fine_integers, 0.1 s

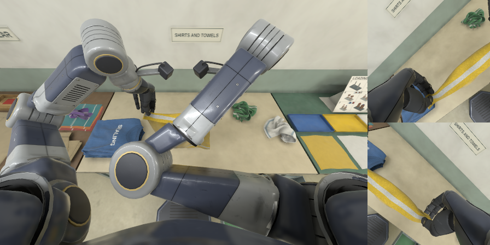R 392 -117 1310, -27 -2 -96, 96 8 -27, 4, tips 20 40 123, 21 58 126, 4 58 125, -12 52 122, -27 55 110. L 391 121 1308, -27 2 -96, -96 8 27, 0, tips 11 -42 123, 21 -55 124, 4 -57 126, -13 -51 122, -28 -53 109. Base. Head 0 54. Camera 109 1 1641, 58 0 -82, 0 -100 0
39195,-11722,130952,-19893,-21616,3025,368,1953,3955,12312,2094,5847,12556,402,5800,12471,-1212,5235,12154,-2722,5470,10961,39139,12093,130768,19868,-21668,-3029,0,1112,-4156,12257,2085,-5463,12434,400,-5674,12552,-1251,-5076,12171,-2759,-5268,10921,0,0,0,-2,9501

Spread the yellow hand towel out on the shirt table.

36378,-11785,130419,-19744,-21469,3307,27,1725,5213,11808,2047,4778,12162,420,5528,12364,-1214,5274,12156,-2715,5465,10961,36340,12243,130248,19737,-21535,-3227,0,1691,-5400,11765,2026,-4815,12174,385,-5082,12299,-1252,-5070,12172,-2753,-5265,10922,-7,0,1,17,9501
